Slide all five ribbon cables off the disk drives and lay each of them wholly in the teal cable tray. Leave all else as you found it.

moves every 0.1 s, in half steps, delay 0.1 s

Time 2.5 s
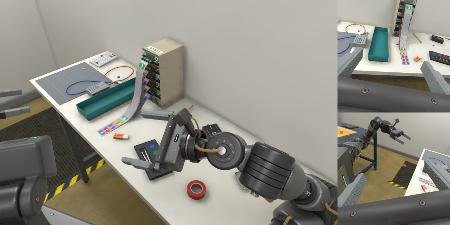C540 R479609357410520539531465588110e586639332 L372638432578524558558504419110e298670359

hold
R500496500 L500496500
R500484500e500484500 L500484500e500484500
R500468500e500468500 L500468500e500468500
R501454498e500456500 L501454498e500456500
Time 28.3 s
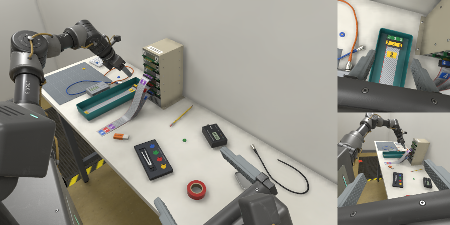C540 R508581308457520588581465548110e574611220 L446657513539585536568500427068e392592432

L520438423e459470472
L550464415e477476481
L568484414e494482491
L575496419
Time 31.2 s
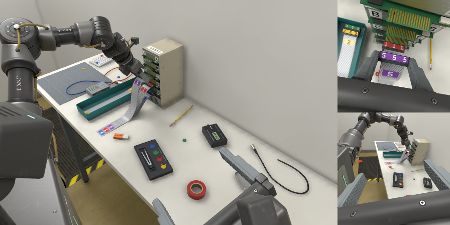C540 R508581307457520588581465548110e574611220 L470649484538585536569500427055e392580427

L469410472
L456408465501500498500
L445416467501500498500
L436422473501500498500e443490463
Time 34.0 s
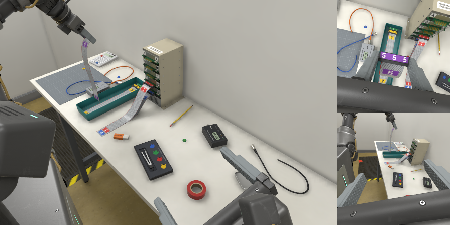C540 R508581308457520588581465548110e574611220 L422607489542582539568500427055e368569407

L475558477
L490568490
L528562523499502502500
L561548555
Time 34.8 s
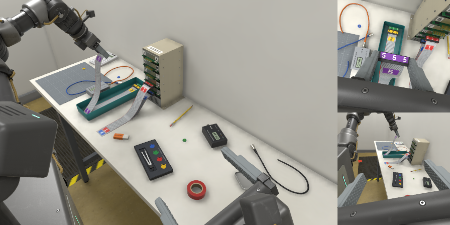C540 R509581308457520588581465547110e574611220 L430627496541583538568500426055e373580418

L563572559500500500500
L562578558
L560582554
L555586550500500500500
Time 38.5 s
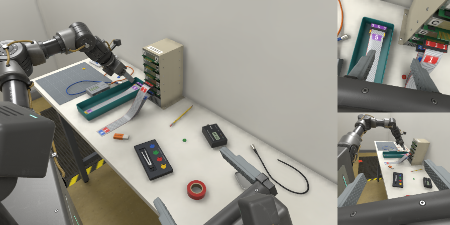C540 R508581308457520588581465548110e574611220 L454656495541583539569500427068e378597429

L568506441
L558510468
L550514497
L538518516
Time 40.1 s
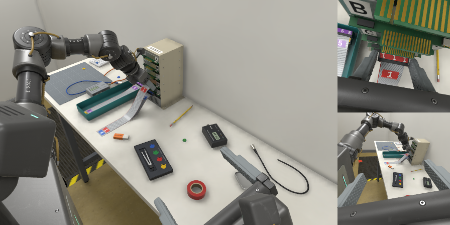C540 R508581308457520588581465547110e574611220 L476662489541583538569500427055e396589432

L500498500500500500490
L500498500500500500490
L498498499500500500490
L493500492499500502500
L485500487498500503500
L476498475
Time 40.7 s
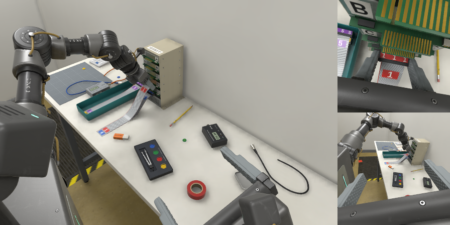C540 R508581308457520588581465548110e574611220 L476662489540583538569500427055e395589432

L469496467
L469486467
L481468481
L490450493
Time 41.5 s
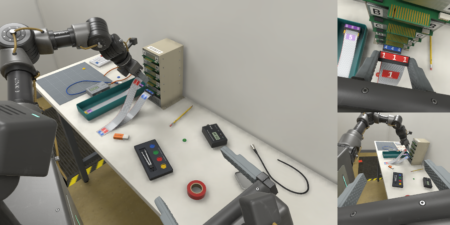C540 R508581308457520588581465548110e574611220 L469646483540584538568500427055e387584427

L454412471
L443418470500500500500
L436420473
L426424483502500501500e453470453
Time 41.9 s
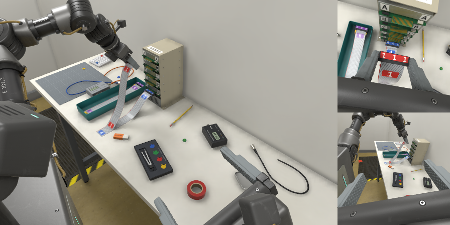C540 R508581308457520588581465548110e574611220 L462629478541583538568500427055e379578421

L422430497e458468452
L420440518500500500500e467466453
L420452535e478468459
L418464547501500498500e485476469
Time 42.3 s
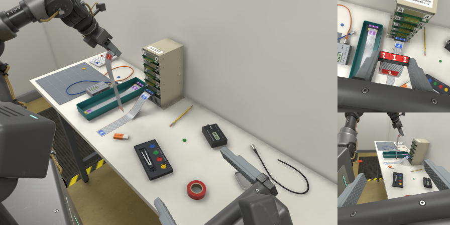C540 R508581308457520588581465548110e574611220 L445613476541583539568500427055e371572412

L421476546e489488482
L432488539e493498492
L442494535502500501500
L458500526
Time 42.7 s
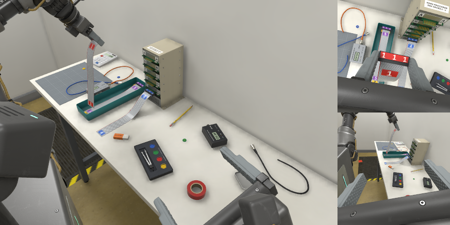C540 R508581308457520588581465548110e574611220 L429607485542582539568499427055e368569407

L469500519
L483500510
hold
hold
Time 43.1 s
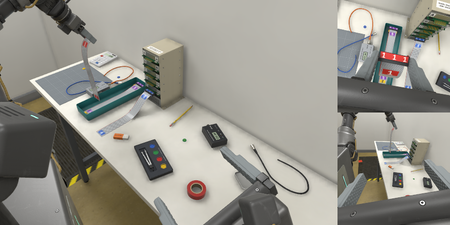C540 R508581308457520588581465548110e574611220 L422607489542582539568500427055e368569407

hold
hold
hold
hold
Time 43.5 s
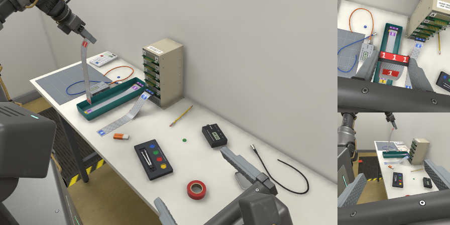C540 R508581308457520588581465548110e574611220 L422607489542582539568500427055e368569407

hold
hold
hold
hold
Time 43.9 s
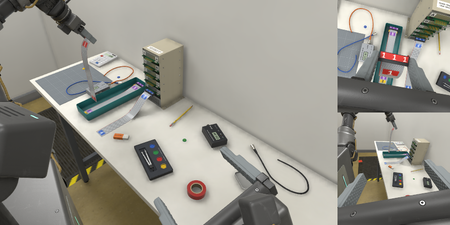C540 R508581308457520588581465548110e574611220 L422607489542582539568500427055e368569407

hold
L487516488
L473536475
L473556475497500500500
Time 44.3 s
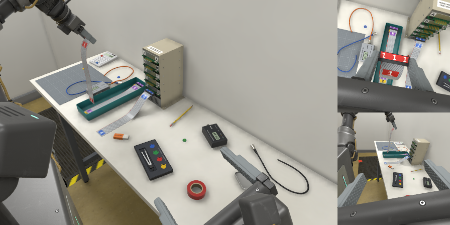C540 R508581308457520588581465548110e574611220 L421608488542582539568500427055e367570407

L486564489
L522560521
L556548552
L575544567500500503500
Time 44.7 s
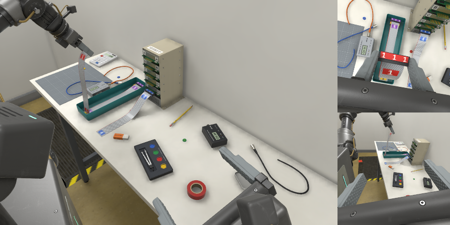C540 R508581308457520588581465548110e574611220 L418619486542582538568499427055e361579408

L575548567
L568556563
L562564558501500498500
L557574554500500500500
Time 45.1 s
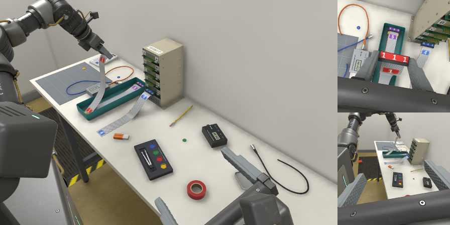C540 R508581308457520588581465547110e574611220 L434631500540583538568500427055e375581420

L553580549
L551584545500500500500
L548586543
L542590541
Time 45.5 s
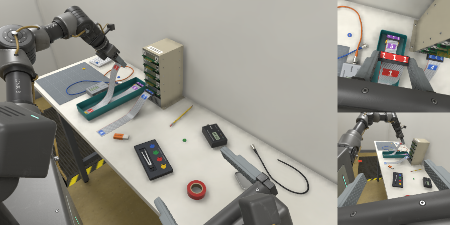C540 R508581308457520588581465547110e574611220 L445647511540584537568500427055e388587429

L540592537
L535588531
L528582526
L521574518
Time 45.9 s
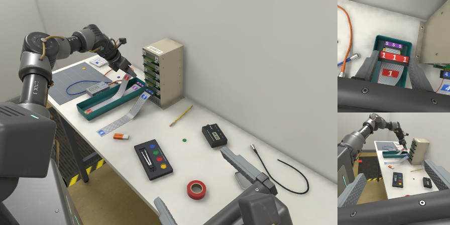C540 R508581308457520588581465547110e574611220 L453666518540584536568500427055e399595435

L515564513
L510552507
L505540504
L503522500
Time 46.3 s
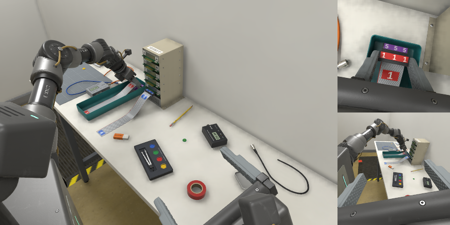C540 R508581308457520588581465547110e574611220 L457680522540584537568500427055e405603438

hold
hold
hold
hold
L502500501500500500510
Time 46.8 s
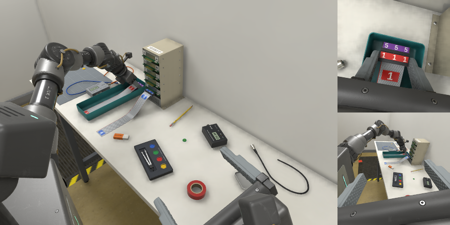C540 R508581308457520588581465547110e574611220 L457683522540584537568500427055e406605438

L500498500500500500505
L500498500
hold
L498496499
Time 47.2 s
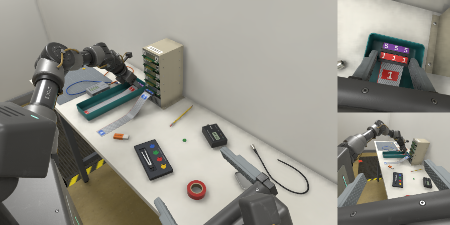C540 R508581308457520588581465547110e574611220 L457683522540584537568500427060e406604438

L493476492
L483454485
L465436474502500497500e426484483
L448434462505498496508e389520478
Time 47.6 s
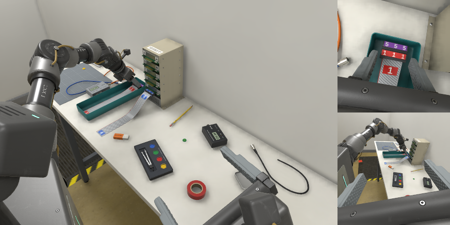C540 R508581308457520588581465548110e574611220 L456679520540584537568500427060e402602437

L450450453505498494500e381562477
L461470449505500494500e401604479
L482484444505500494500
L515490429504500495500
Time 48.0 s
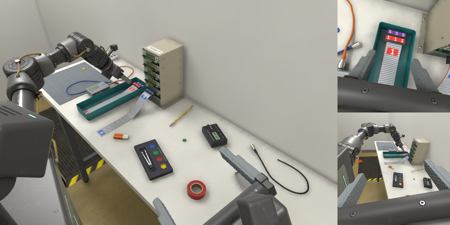C540 R508581308457520588581465548110e574611220 L445667510544579542569500427068e380613433

L543492418504500498500e489578492
R502500497 L561496413e495518496
L569500417e497480500
R501500498 L572502426
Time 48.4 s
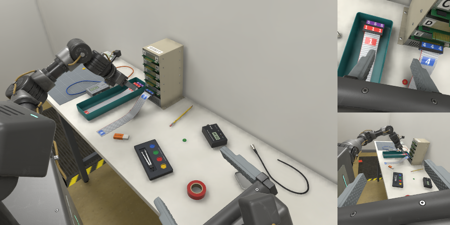C540 R508581308457520588581465548110e574611220 L453666496546577544569501427068e376631431

R499500502 L569506439
L560512465
L550518490
L539518511
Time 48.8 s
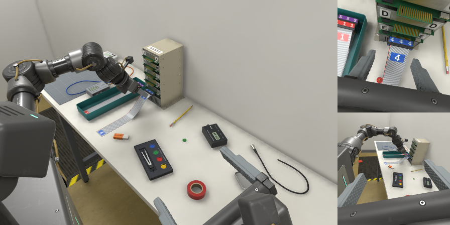C540 R508581308457520588581465547110e574611220 L468667484545578544569501428068e379616432

L532518521
L527516525
L523514522
L515508513
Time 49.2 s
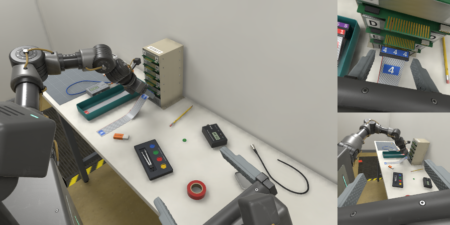C540 R508581308457520588581465547110e574611220 L475671488545578543569501427068e387605434

hold
hold
hold
hold
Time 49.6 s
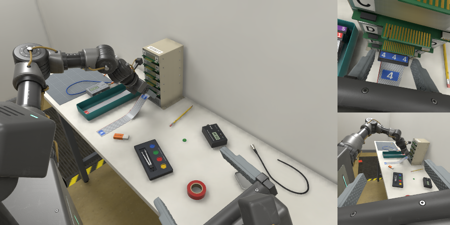C540 R508581308457520588581465547110e574611220 L476672489545578543569500427068e389603434

L500500500500500500460
L500500500500500500460
L500500500500500500460
hold
L500500500500500500460
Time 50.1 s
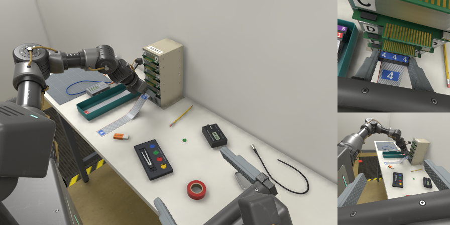C540 R508581308457520588581465547110e574611220 L476672489545578543569500427055e389603434

L500500500500500500490
L496500495499500502490
L490500490496500502490
L481500481
L471500471
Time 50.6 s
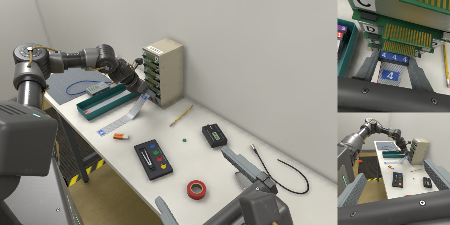C540 R509582308457520588581465547110e574611220 L476672489545578543569500428055e389603434

L468490466496502505500
L475474477
L490450490e491496496
L496426495
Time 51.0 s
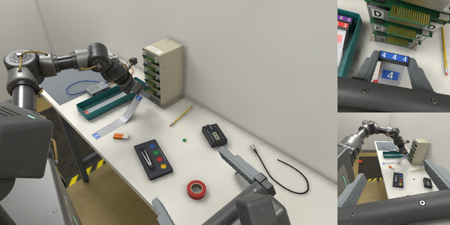C540 R507581308457520588581465548110e574611220 L470669484544579542568500427055e383607433

L499400494499500502500
L496386492
L489384487499500502500
L475390479
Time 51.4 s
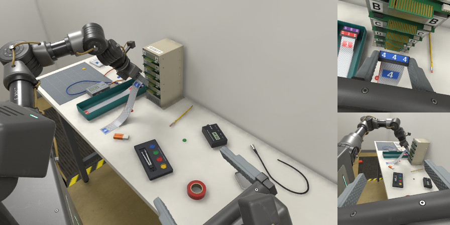C540 R508581308457520588581465548110e574611220 L469648483544580541568500427055e383599431

L461396472e479446472
L446404465499500502500e465438459
L432410467498500503500e458430446
L423414476e452428437
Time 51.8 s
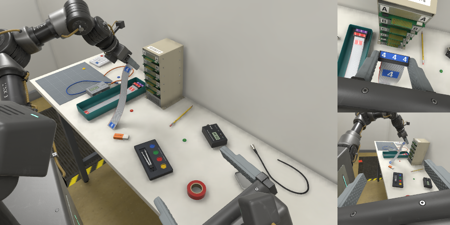C540 R508581308457520588581465548110e574611220 L461627477543580541568500427055e379588425

L418424494e455430432
L414432516499500502500e465438437
L410446535e480452450
L410458548499500502500
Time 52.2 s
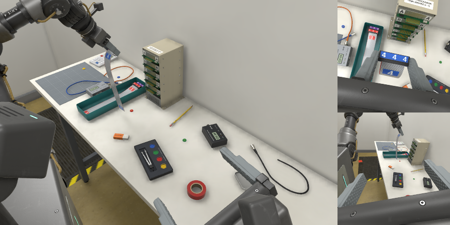C540 R508581308457520588581465548110e574611220 L444612477543581540568500427055e370575413

L416476550
L428488544
L441496536
L455498527
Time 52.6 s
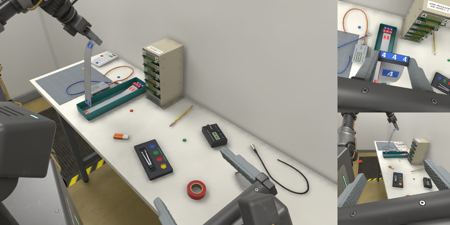C540 R508581308457520588581465548110e574611220 L427607487543582539568500427055e368570408

L474500515
L488500506
hold
L500500500
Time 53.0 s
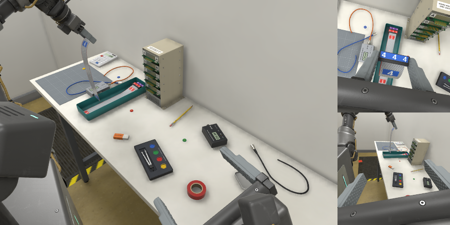C540 R508581308457520588581465548110e574611220 L422607489542582539568500427055e368570408

hold
hold
hold
hold
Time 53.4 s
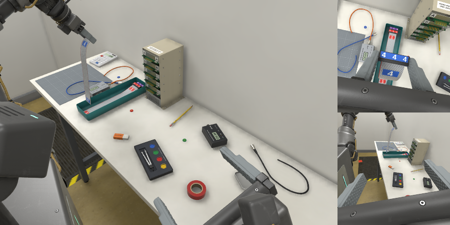C540 R508581308457520588581465548110e574611220 L422607490542582539568500427055e368570408

hold
hold
hold
hold
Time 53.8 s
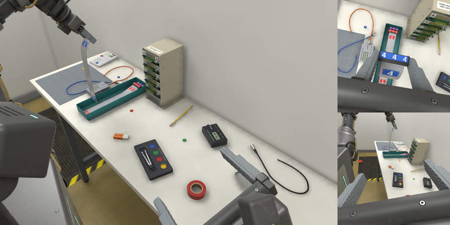C540 R508581308457520588581465548110e574611220 L422607489542582539568500427055e368570408

hold
L485516487499502502500
L473536475
L475556477499500502500
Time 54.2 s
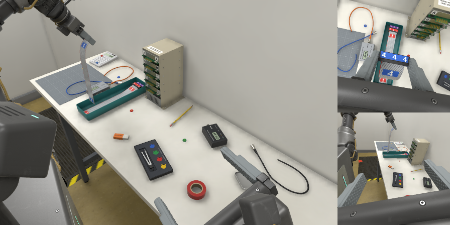C540 R508581308457520588581465547110e574611220 L421608489542582539568500427055e367571407

L492566491496500502500
L528560523
L561548552
L576544569
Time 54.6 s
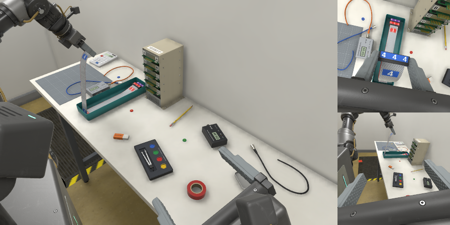C540 R508581308457520588581465548110e574611220 L420620487542583537567500426055e362579409

L576548569
L569554565
L564560562
L562570558
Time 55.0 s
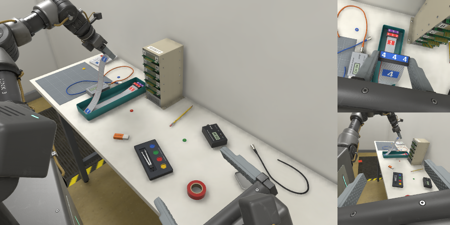C540 R508581308457520588581465547110e574611220 L437632503541584537568500426055e377580421

L561574555502500501500
L558580553
L556582552
L550586547504500495500
